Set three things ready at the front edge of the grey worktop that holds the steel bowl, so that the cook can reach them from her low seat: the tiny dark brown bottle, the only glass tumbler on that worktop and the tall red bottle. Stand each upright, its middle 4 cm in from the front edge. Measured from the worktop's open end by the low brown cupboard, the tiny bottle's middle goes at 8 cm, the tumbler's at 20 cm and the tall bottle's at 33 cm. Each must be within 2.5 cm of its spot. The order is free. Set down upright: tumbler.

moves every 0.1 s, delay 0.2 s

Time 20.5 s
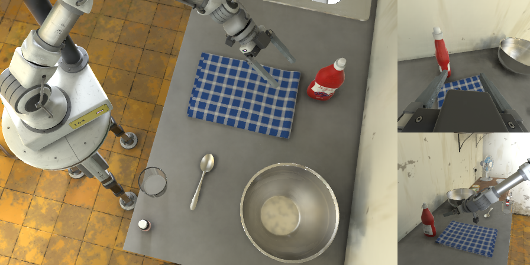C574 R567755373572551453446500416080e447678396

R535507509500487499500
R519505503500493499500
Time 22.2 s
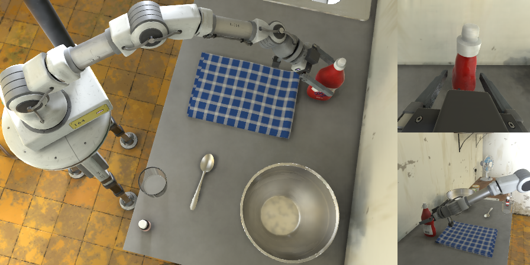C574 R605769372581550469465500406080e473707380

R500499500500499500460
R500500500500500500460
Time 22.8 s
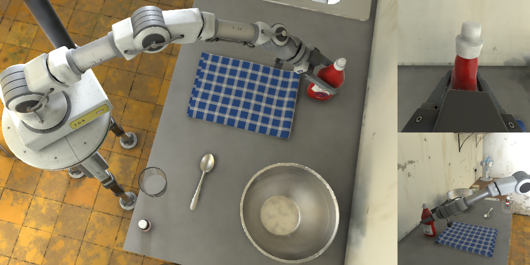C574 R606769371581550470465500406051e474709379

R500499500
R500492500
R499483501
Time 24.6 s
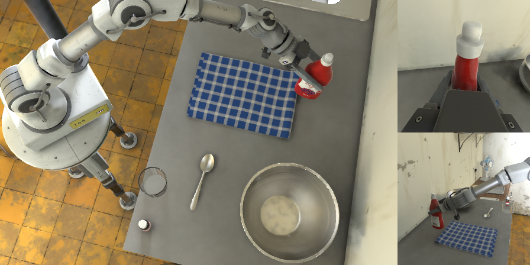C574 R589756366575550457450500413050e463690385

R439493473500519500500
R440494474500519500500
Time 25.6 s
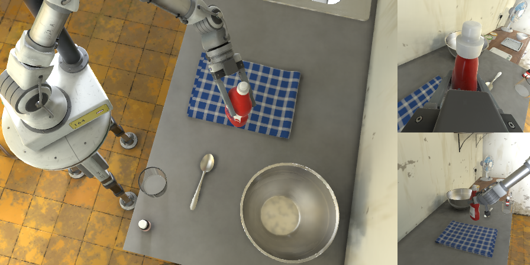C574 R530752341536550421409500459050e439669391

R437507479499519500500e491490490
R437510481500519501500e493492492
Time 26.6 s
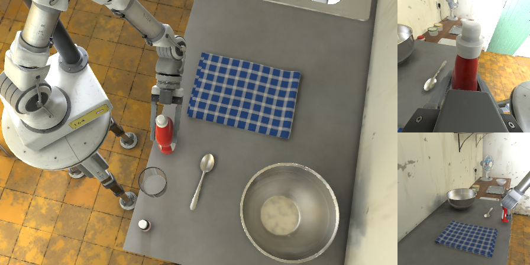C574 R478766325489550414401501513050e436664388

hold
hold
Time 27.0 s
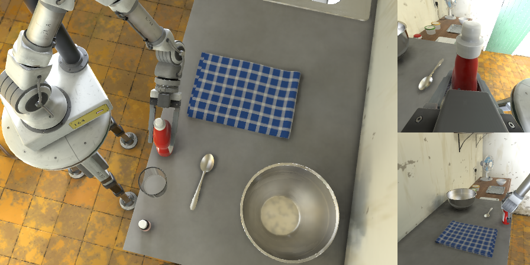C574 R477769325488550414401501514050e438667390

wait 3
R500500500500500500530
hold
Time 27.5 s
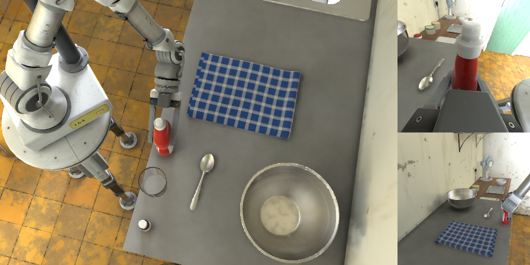C574 R477769325488550414401501514050e438667390

hold
hold
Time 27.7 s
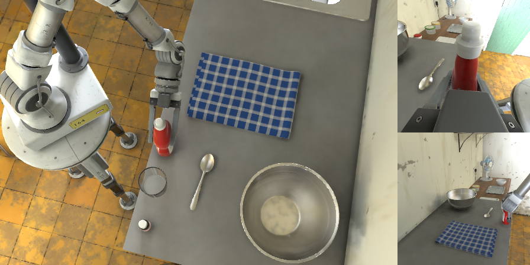C574 R477769325488550414401501514057e438667390

hold
hold
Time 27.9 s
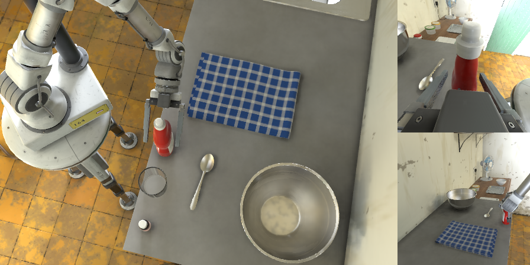C574 R477769325488550414401501514080e438667390

R500498504
R501494512
R503488523e493494497
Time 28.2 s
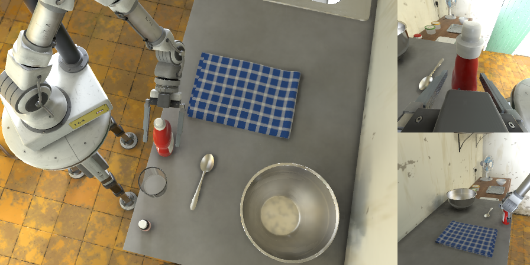C574 R477769325488550414401501514080e438667390

R505482532e491491493
R506475536e490488490
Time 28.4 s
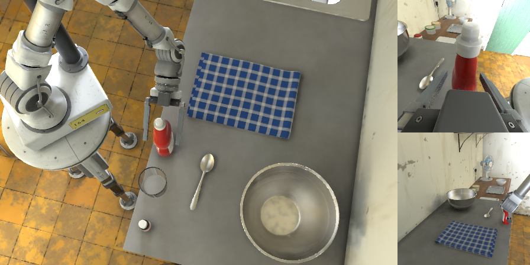C574 R477768326488550414401500514080e437666390

R505468534e487487489
R504465527e488487486
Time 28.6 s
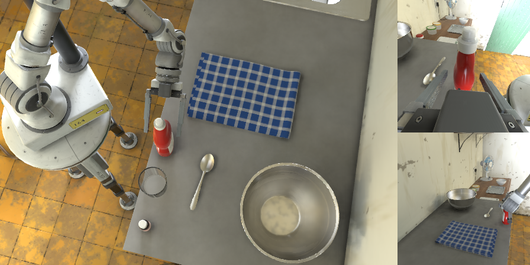C574 R478765333488550414401501514080e435664389

R502468518e490488483
R502475511e494491484
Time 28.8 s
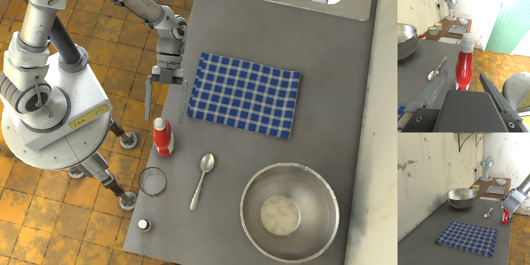C574 R479759340488550414401501514080e432661387

R501486505
hold
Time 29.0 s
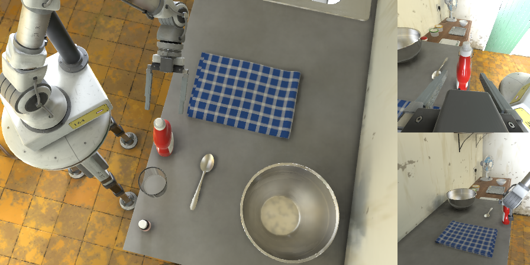C574 R479753344488551415401501514080e430659383

hold
hold
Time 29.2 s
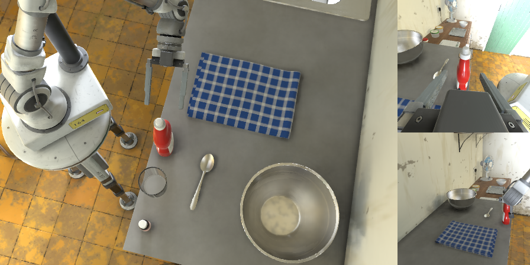C574 R480749345488551415401501514080e429657381

hold
hold
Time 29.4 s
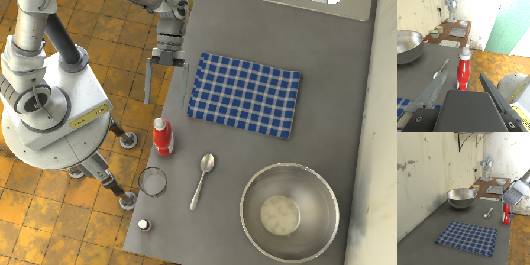C574 R480749345488550414401501514080e429657381

hold
hold
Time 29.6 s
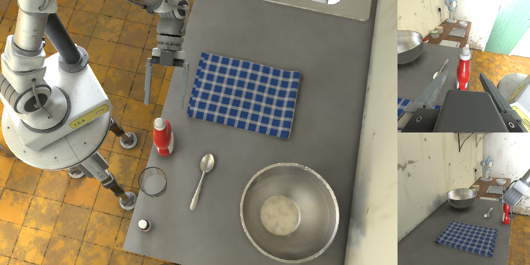C574 R480749345488550414401501514080e429657381

hold
hold
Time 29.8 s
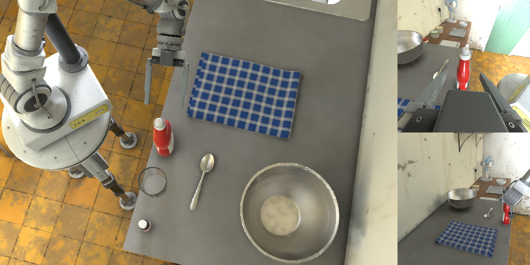C574 R480749345488550414401501514080e429657381

hold
hold
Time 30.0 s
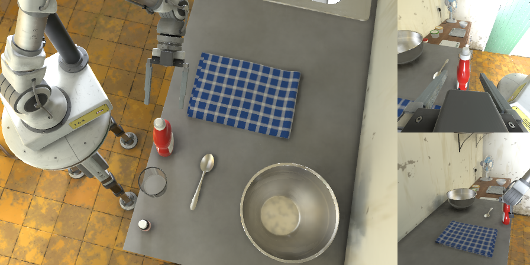C574 R480749345488550414401501514080e429657381

done
